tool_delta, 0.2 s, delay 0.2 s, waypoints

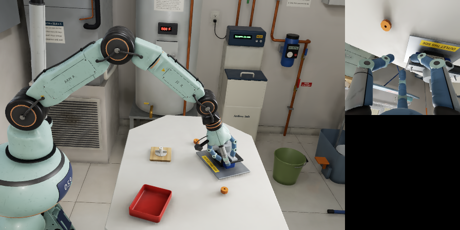R 239 700 1040, 40 92 5, -3 -4 100, 42, tips 0 -29 147, 25 14 146, -25 14 147. Base. Camera 807, 2 45 89, 100 -5 0

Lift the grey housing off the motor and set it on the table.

R474579469502515511499t500500500i500500500m500500500 B501500500
